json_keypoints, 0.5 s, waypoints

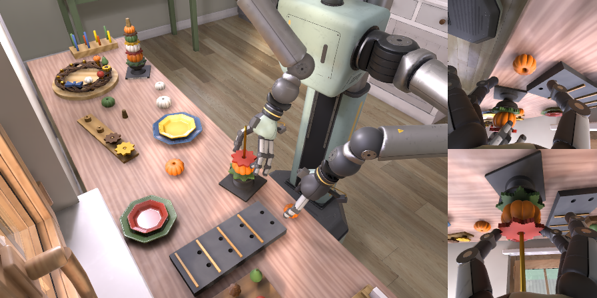R 447 53 129, 55 -8 -83, 13 99 -1, 67, tips 0 -46 145, 23 78 145, 0 39 147, -23 78 145. L 423 236 62, 16 -40 -91, 93 38 0, 86, tips 0 53 145, 23 -103 129, 0 -50 147, -23 -102 129. Base. Camera 977 561 839, -48 -55 -68, -75 66 -1
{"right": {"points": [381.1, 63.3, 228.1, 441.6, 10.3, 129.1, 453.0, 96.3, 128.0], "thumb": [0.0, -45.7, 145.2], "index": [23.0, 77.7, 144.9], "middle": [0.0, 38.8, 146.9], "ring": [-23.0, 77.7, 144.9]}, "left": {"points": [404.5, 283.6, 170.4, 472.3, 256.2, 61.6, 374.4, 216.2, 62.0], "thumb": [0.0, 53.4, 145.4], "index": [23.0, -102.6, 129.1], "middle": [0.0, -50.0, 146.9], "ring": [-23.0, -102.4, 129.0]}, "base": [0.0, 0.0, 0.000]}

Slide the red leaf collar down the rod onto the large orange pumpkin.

{"right": {"points": [380.4, 63.4, 237.7, 440.4, 7.0, 138.7, 452.8, 99.8, 137.6], "thumb": [0.0, -49.8, 146.3], "index": [23.0, 79.3, 144.8], "middle": [0.0, 43.4, 146.9], "ring": [-23.0, 79.3, 144.8]}, "left": {"points": [404.5, 283.5, 170.5, 472.4, 256.2, 61.6, 374.1, 216.1, 62.1], "thumb": [0.0, 53.0, 145.4], "index": [23.0, -102.5, 129.2], "middle": [0.0, -50.4, 146.8], "ring": [-23.0, -102.5, 128.9]}, "base": [0.0, -0.1, 0.000]}
